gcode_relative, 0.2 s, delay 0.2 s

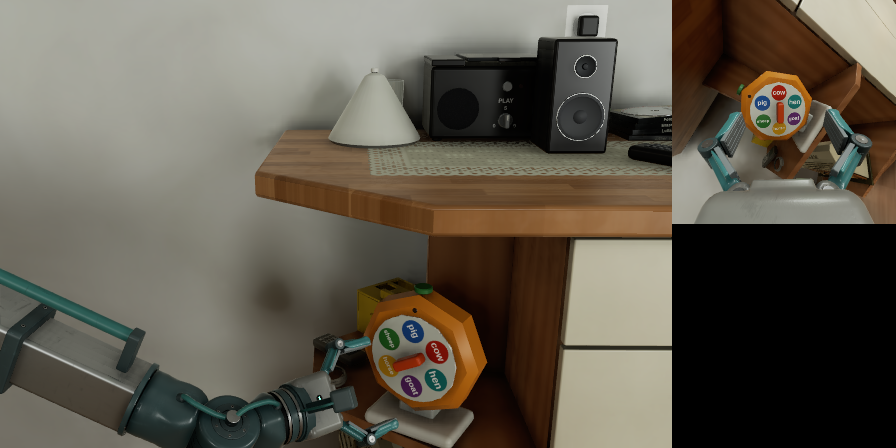R 843 98 159, 78 62 -5, 32 -48 -82, 96. Camera 810 -688 616, -3 96 -29, 100 3 -1

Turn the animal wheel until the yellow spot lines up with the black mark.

G91 G1 X-0.9 Y5.9 Z-5.3 A1.1 B0.5 C4.5 S96.0
